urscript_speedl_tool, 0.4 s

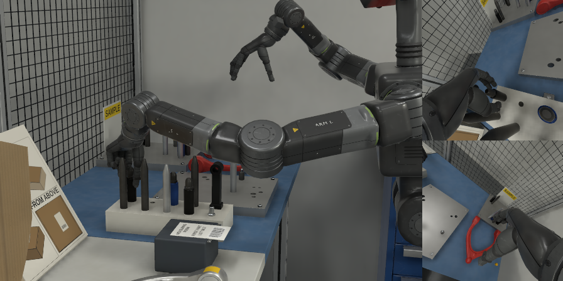R 127 247 1892, 0 100 0, -97 0 23, 96, tips 15 -12 123, 21 106 124, 4 106 125, -13 107 122, -28 104 102. L -199 453 1494, 1 100 0, 52 0 -85, 38, tips 15 -20 124, 24 -73 126, 6 -74 125, -10 -40 66, -22 -39 60. Base. Camera 562, 0 23 97, 100 0 0

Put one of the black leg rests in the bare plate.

speedl(in_tool([0.000, 0.000, 0.000, 0.00, 0.00, 0.00]), a=5) # right
rq_move(0) # right
set_thumb([0.000, 0.000, 0.000]) # right
set_index([0.000, 0.000, 0.000]) # right
set_middle([0.000, 0.000, 0.000]) # right
set_ring([0.000, 0.000, 0.000]) # right
set_little([0.000, 0.000, 0.000]) # right
speedl(in_tool([0.000, 0.000, 0.000, 0.00, 0.00, 0.00]), a=5) # left
rq_move(180) # left
set_thumb([0.000, -0.011, 0.000]) # left
set_index([0.000, 0.013, 0.000]) # left
set_middle([0.000, 0.013, 0.000]) # left
set_ring([0.000, 0.000, 0.000]) # left
set_little([0.000, 0.000, 0.000]) # left
set_base([0.000, 0.000, 0.000])
